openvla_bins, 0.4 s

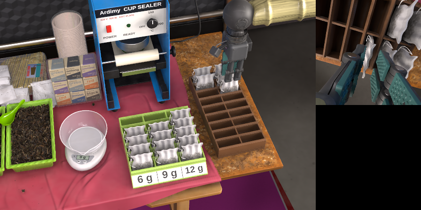R 228 -100 1638, 2 66 75, -24 -73 64, 20. Base. Camera 1274, -2 -67 -74

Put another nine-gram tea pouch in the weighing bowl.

129 134 137 128 128 128 45 128 128 128
